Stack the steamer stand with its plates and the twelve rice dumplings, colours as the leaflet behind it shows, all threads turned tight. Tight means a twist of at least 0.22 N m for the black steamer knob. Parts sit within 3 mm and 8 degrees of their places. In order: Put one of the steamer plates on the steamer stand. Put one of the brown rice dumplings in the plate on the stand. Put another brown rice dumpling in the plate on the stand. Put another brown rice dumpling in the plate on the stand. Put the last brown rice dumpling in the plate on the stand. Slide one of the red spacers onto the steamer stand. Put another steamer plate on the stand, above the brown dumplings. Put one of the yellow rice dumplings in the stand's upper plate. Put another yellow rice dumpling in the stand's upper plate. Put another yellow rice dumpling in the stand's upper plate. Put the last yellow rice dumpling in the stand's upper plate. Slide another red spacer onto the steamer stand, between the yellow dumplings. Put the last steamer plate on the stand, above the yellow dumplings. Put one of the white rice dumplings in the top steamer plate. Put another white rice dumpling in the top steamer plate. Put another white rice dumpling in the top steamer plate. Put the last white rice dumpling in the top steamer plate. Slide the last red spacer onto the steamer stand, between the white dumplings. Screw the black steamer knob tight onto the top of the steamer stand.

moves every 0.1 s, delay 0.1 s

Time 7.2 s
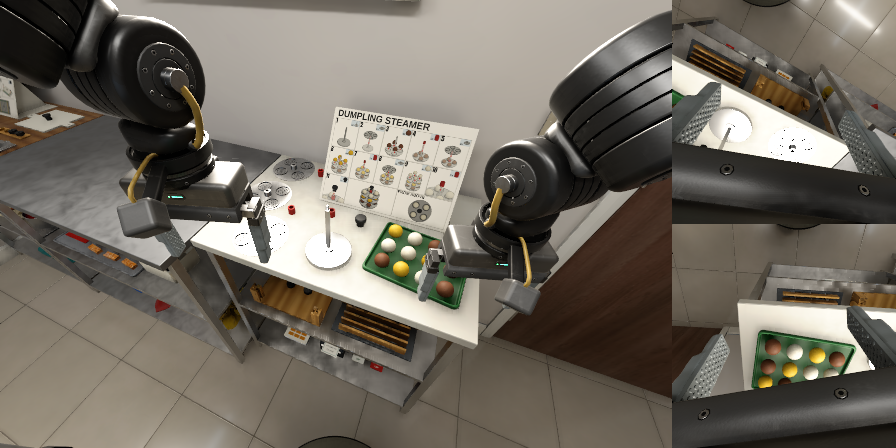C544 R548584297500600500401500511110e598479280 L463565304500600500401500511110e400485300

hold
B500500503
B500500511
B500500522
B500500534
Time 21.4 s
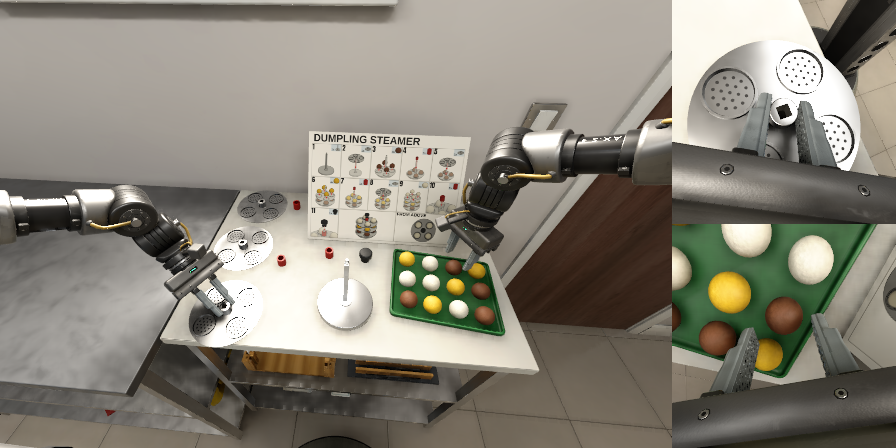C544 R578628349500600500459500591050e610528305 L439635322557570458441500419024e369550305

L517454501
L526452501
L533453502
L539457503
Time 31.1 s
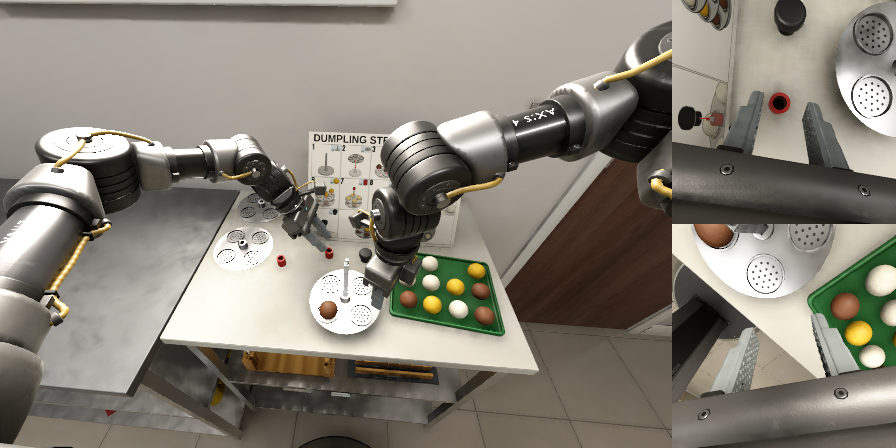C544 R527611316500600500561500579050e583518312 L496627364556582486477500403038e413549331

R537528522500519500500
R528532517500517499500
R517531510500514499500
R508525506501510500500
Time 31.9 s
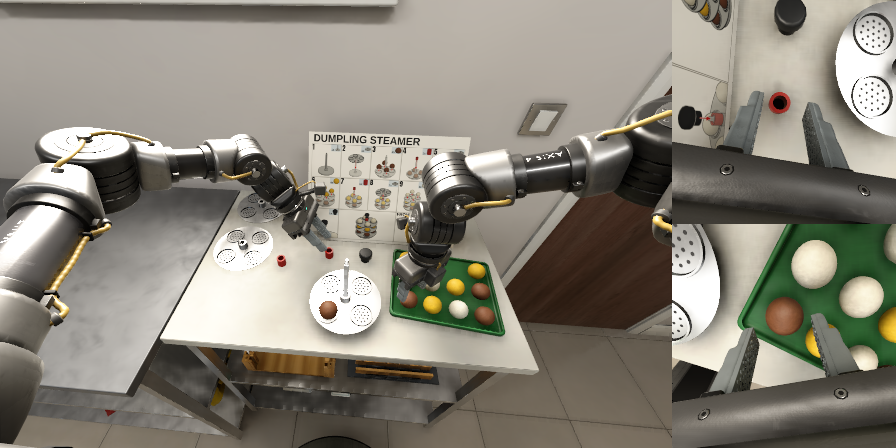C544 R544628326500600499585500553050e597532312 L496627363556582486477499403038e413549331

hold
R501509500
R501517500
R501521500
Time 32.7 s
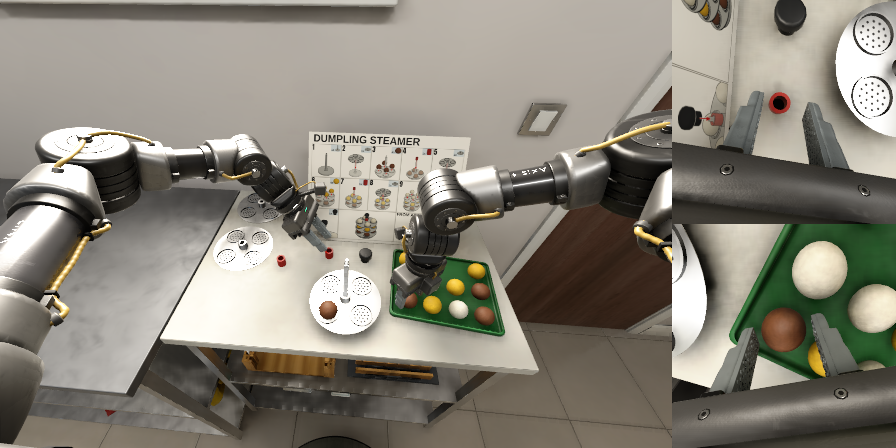C544 R544636326500600499585500553050e596538313 L496627363556582486477499403038e413549331

R500500500500501500481
R500500500
hold
hold
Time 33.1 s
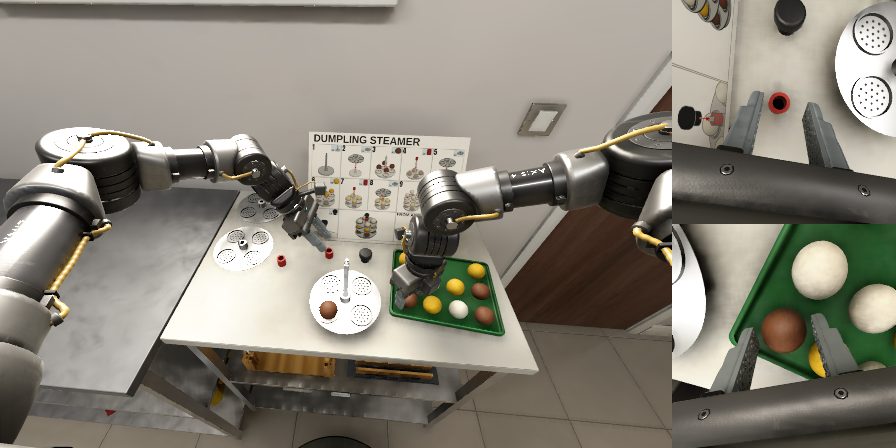C544 R544636327500600500585500552050e596538314 L496627364556582486477499403038e413549331

hold
hold
R500499500
R500491500500503500500
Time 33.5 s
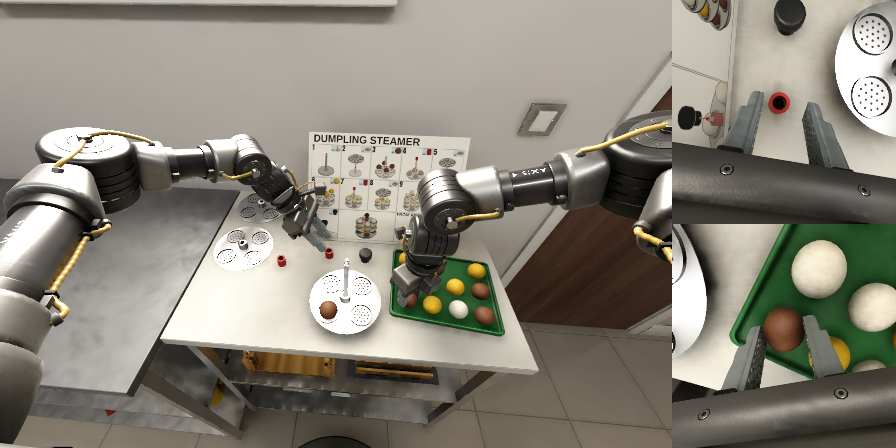C544 R544636327500600500585500552035e596538314 L496627364556582486477500403038e413549331

R499479500500508500500
R498470500500514500500
R497467499500517500500e503475495
R496466500500519500500
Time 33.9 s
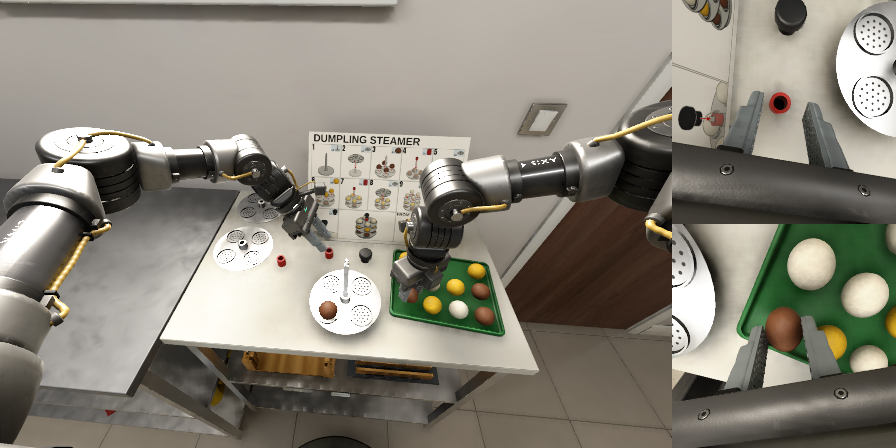C544 R544629326500600500590500544032e597533312 L496627363556582486477499403038e413549331

R494466502500520500500
R493468502500520500500e494470494
R491468502500520500500e492467493
R489468501500520500500e490472494
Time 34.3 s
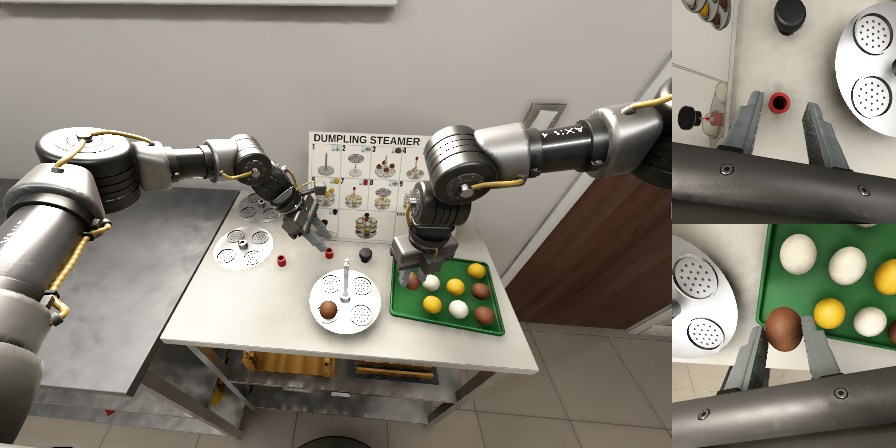C544 R542616327500600500598500518032e596523310 L496627363556582486477499403038e413549331

R487469502500520500500
R485470503500520500500
R484472503500519500500e484478495
R482472504500520500500e481473493
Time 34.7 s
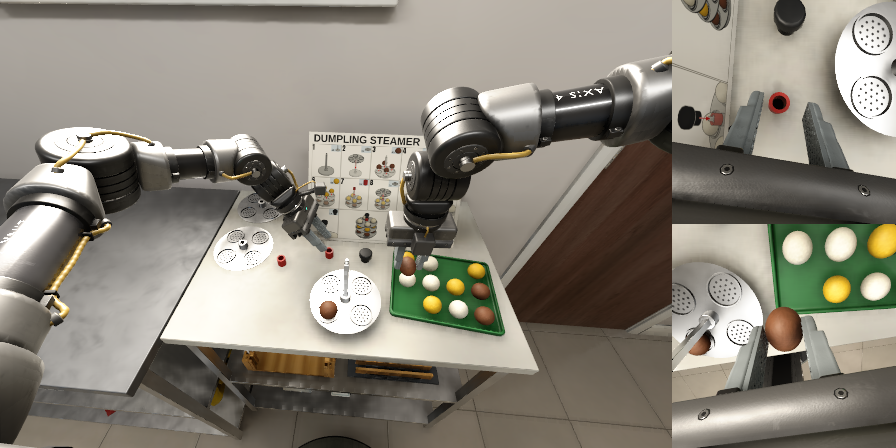C544 R537604328500600500600500491032e592514309 L496627364556582486477499403038e413549331

R480473504500520500500e479476494
R478474504500520500500
R477476504500519500500
R476479505500520500500e475483495
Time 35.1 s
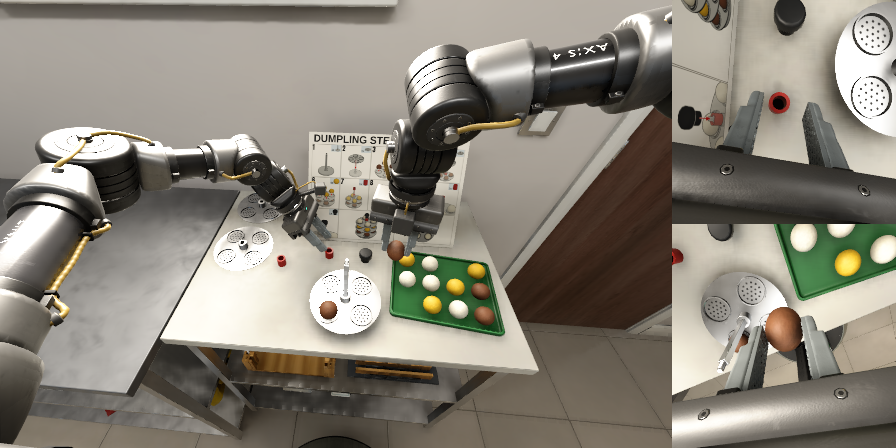C544 R529593330500600500593500464032e584505307 L496627364556582486477500403038e414549331

R474480505500520500500e473481493
R473481505500520500500e472486495
R471484505500520500500e472494498
R470492506500520500500e471498500
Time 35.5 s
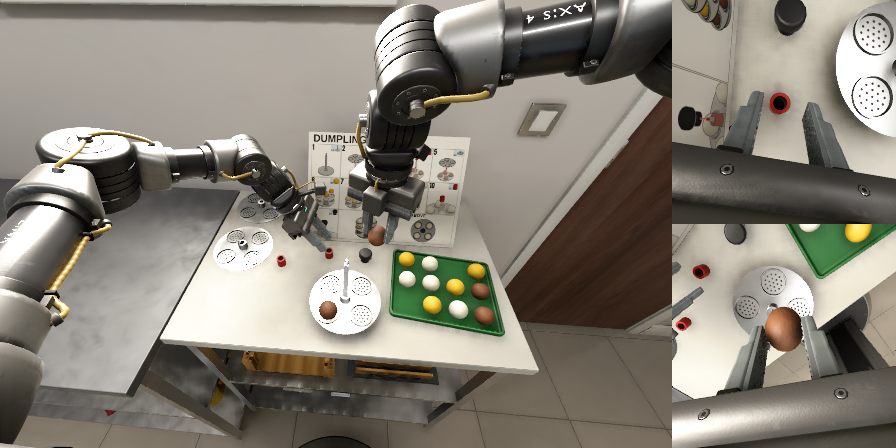C544 R520585332500600500580500440032e573499305 L496627364556582486477499403038e413549331

R469500506500520501500e468498499
R472510506500520501500e471505502
R476519505500519500500
R481526504500520500500
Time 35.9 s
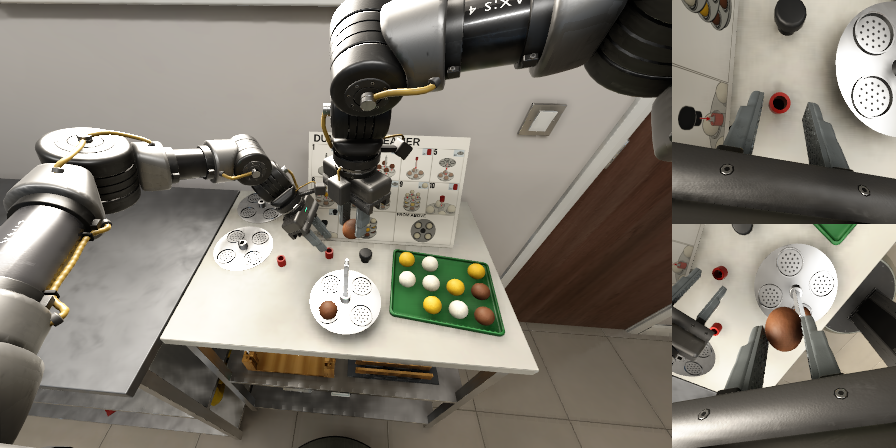C544 R508584334500600500561500421032e562498305 L496627363556582486477499403038e413549331

R486529503500520500500
R490531502501520500500
R492532501501519500500
R493533501501520500500
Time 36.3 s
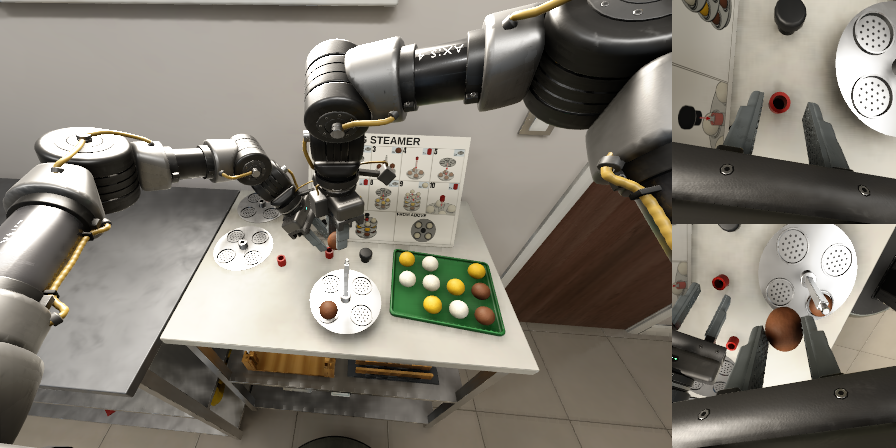C544 R502595336500600500537500407032e555508309 L496627363556582486477499403038e413549331

R494533501500520501500
R496533501500520501500
R497533500500520500500
R498533500500517500500e495525507
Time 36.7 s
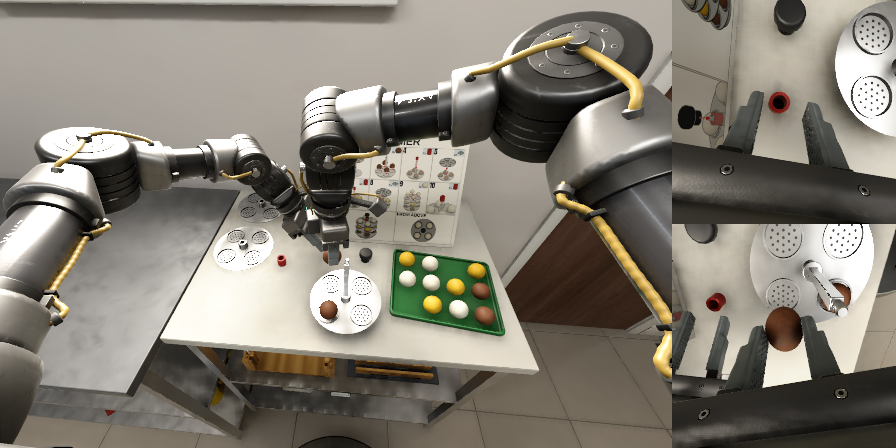C544 R499608336500600500511500401032e553519314 L496627364556582486477500403038e413549331

R498534500500514500500e495522505
R499535500501508500500e496524505
R499536500
R500529500
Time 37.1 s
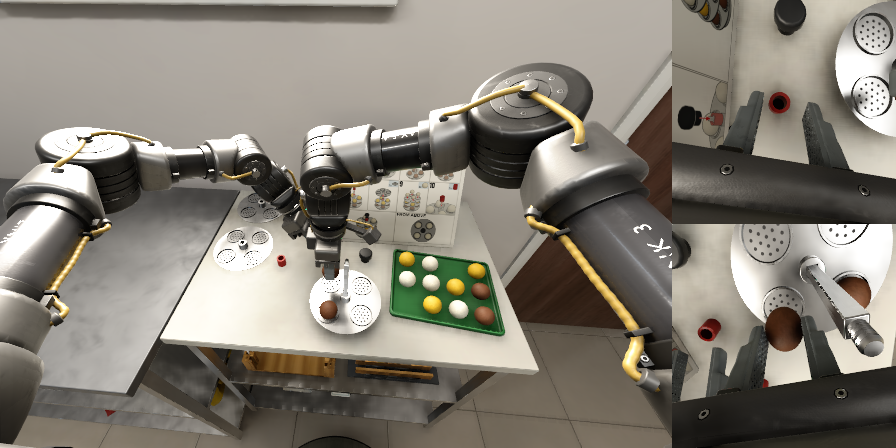C544 R498622336500600500491500400032e551529316 L496627364556582486477499403038e413549331

R500521500500500500500
R500510499e501512502
hold
R500500500
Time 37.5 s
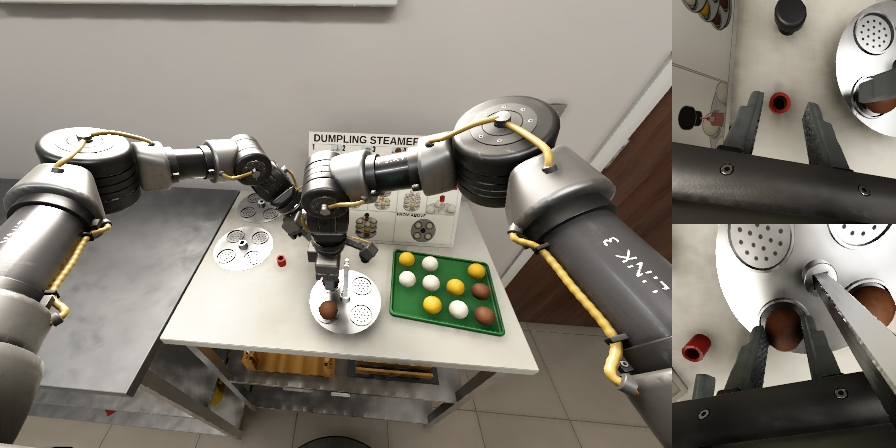C544 R498631336500600500490500400032e550536317 L496627363556582486477499403038e413549331

hold
hold
R499499500
R498498501
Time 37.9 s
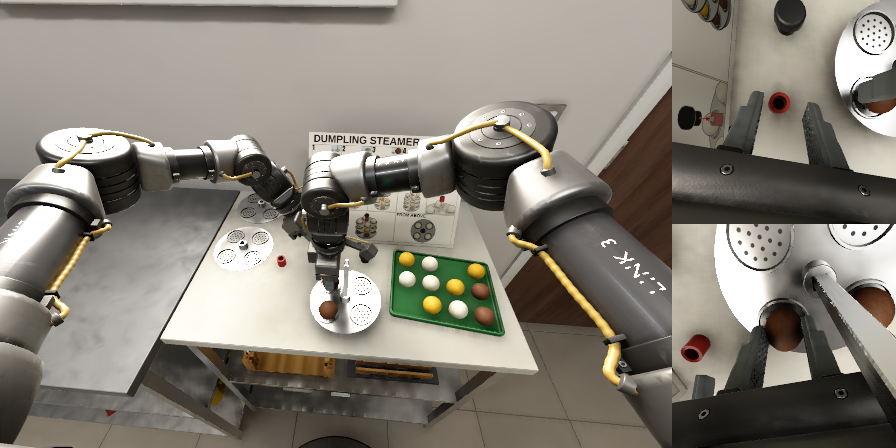C544 R498632337500600500490500400032e551537318 L496627364556582486477499403038e413549331

R498499501
R499501500500500500518
hold
R500501500
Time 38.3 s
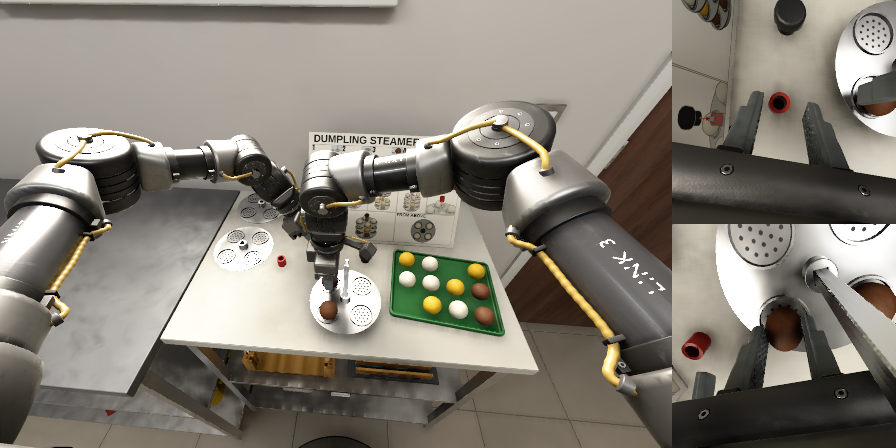C544 R498631337500600500490500400032e550537317 L496627364556582486477499403038e413549331

hold
R500498500
R500488499
R501475500500501500500
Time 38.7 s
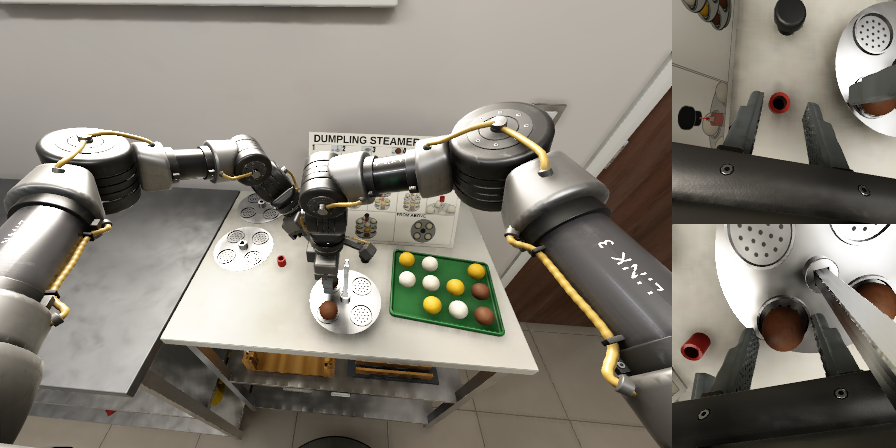C544 R498631337500600500490500400050e550537317 L496627364556582486477499403038e413549331

R502463501
R504459503500502500500
R510465506
R515478510
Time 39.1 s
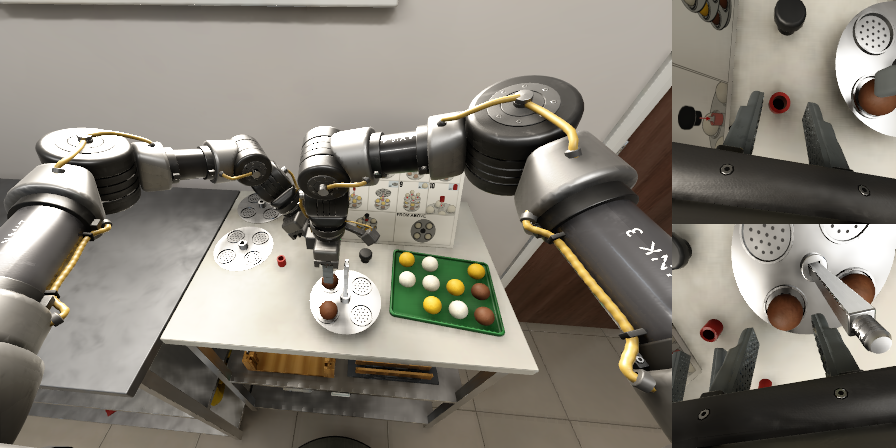C544 R498619337500600500489500401050e552529316 L496627364556582486477499403038e413549331

R522493511500501500500
R530503509e526499502
R541508502500502500500e539500502
R551507495e550498500
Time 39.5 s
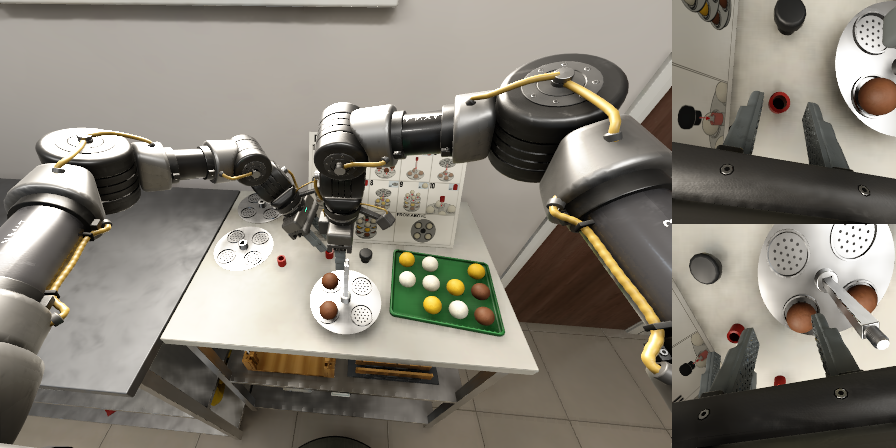C544 R506614341500600500488500401050e559525316 L496627363556582486477499403038e414549331

R556504488500502500500
R557503484499502500500
R557502482499502500500
R557501481500502500500
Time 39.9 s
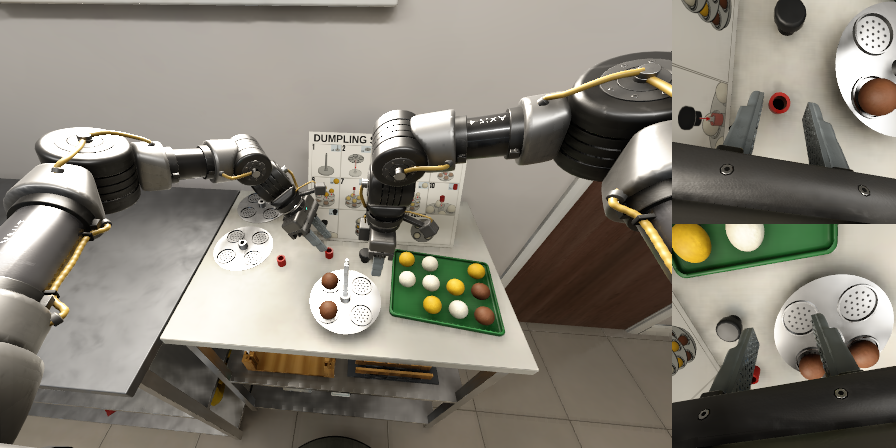C544 R527616337500600500485500401050e580525315 L496627364556582486477499403038e413549331

R557500481500502500500e556495482
R556500480499502500500
R557501479499502500500
R556503480500502500500
